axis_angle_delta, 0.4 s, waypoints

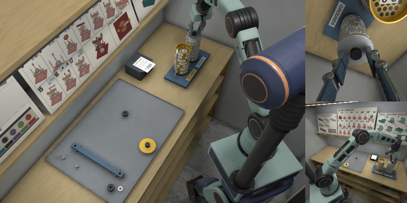R 721 -82 222, 26 -3 -97, 12 99 0, 40. Base. Camera -323 571 1252, 55 -22 -81, -37 -93 0

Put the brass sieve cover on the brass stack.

position: -0.2 0.0 1.5; rotation: -0.14 0.79 -0.60 0.7
base: 0.0 0.0 0.0
